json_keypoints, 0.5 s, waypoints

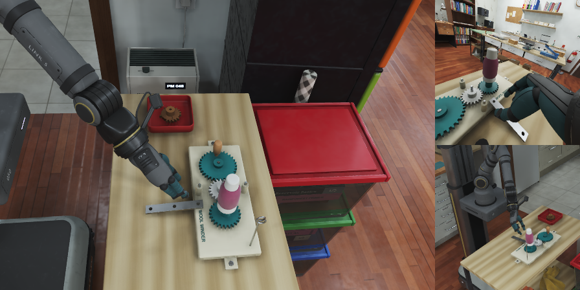R 544 -170 69, 53 11 -84, 28 -96 5, 18, tips 12 18 105, 13 61 106, 5 36 62. Base. Camera 501 -580 673, 16 64 -76, 99 -13 10
{"arm": {"points": [481.1, -183.3, 170.2, 538.8, -151.5, 68.1, 549.5, -187.9, 69.9], "thumb": [12.4, 18.1, 104.7], "index": [12.8, 60.8, 105.7], "middle": [5.1, 36.5, 62.0]}, "base": [0.0, 0.0, 0.000]}

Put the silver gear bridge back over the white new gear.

{"arm": {"points": [439.9, -172.9, 104.2, 528.6, -161.7, 21.9, 526.0, -199.4, 22.7], "thumb": [12.6, 18.0, 104.7], "index": [12.7, 60.6, 105.6], "middle": [5.2, 36.3, 61.9]}, "base": [-0.1, 0.1, 0.000]}
